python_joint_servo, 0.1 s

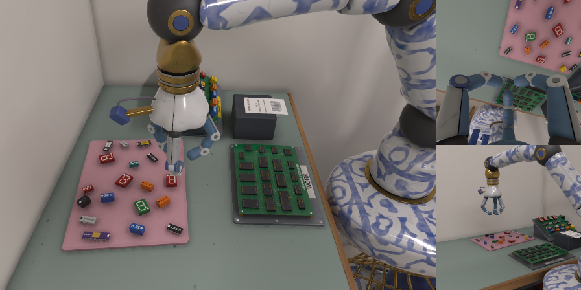R joints -23 32 -11 69 5 81 111, 565 153 189, -1 -1 -100, -13 -99 1, 22, tips 0 -19 132, 17 10 132, -16 9 132. Torso joints 483. Base. Camera 524 604 594, -3 -78 -63, -100 0 6
arm.servo_j([-0.408, 0.552, -0.187, 1.202, 0.096, 1.409, 1.929])
arm.gripper.move(0.022)
arm.move_thumb(0.000, -0.019, 0.132)
arm.move_index(0.017, 0.010, 0.132)
arm.move_middle(-0.016, 0.009, 0.132)
torso.move(0.483)
base.move(0.000, 0.000, 0.000)

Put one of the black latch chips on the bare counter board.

arm.servo_j([-0.456, 0.602, -0.244, 1.318, 0.147, 1.241, 2.225])
arm.gripper.move(0.023)
arm.move_thumb(0.000, -0.020, 0.132)
arm.move_middle(-0.017, 0.009, 0.132)
